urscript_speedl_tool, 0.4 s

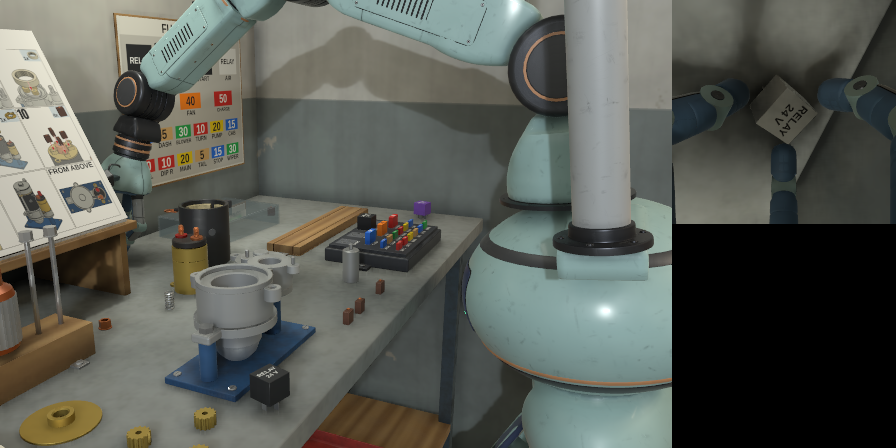R -388 291 990, -28 95 -11, -84 -19 51, 48, tips 0 -32 147, 28 16 147, -27 16 146. Base. Camera 329, 0 26 97, 100 0 0

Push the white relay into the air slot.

speedl(in_tool([-0.003, -0.002, 0.010, 0.01, 0.00, -0.01]), a=5)
rq_move(182)
set_thumb([0.000, 0.015, 0.000])
set_index([-0.012, -0.003, 0.002])
set_middle([0.009, -0.005, 0.000])
set_base([0.000, 0.000, 0.000])
